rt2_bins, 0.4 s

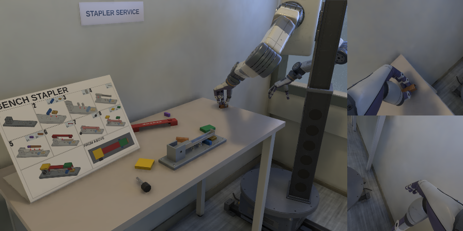R 100 -380 710, 0 0 -100, 97 26 0, 96, tips 15 -12 123, 21 106 124, 4 106 125, -13 107 122, -28 104 102. L 325 205 822, 0 0 -100, -87 49 0, 9, tips 15 -33 125, 24 -55 126, 7 -58 125, -10 -40 59, -21 -40 54. Base. Camera -40 1607 1339, 39 -84 -38, -91 -42 0

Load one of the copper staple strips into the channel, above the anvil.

0 128 128 128 128 128 128 0 128 128 128 128 128 128 128 128 128 128 128 128 128 128 128 127 133 146 129 127 130 255 128 128 128 128 128 128 128 128 128 127 127 127 128 127 127 128 128 128
